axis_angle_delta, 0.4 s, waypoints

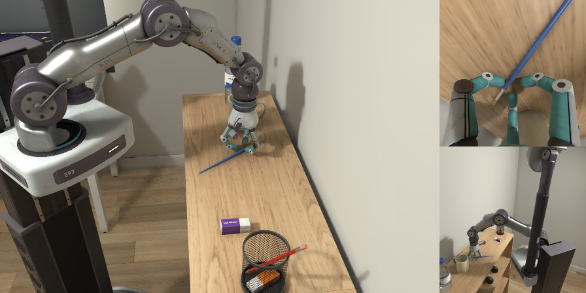R 301 386 1060, 0 -1 -100, -98 18 0, 27, tips 0 -20 112, 18 10 111, -18 10 111. Camera 798 -318 1679, -52 63 -58, 77 63 0

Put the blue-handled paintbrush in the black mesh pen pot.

position: 0.0 -0.1 -1.4; rotation: -0.19 -0.22 -0.96 0.2; gripper: 2.8; thumb: 0.0 0.0 0.0; index: 0.0 0.0 0.0; middle: 0.0 0.0 0.0
